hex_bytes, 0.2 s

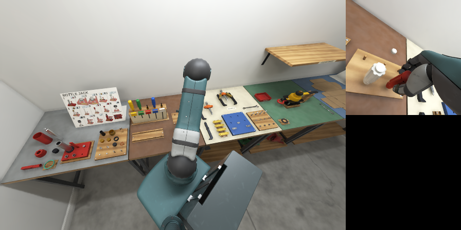R 123 780 621, 0 100 0, 21 0 98, 31, tips 15 24 125, 22 70 126, 4 69 125. Base. Head -46 52. Camera 866, 0 79 62, 100 0 0

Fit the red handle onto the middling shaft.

7FD7F7804800800800CF880582F7F97FA7DA7FA8007E1800800800800800800
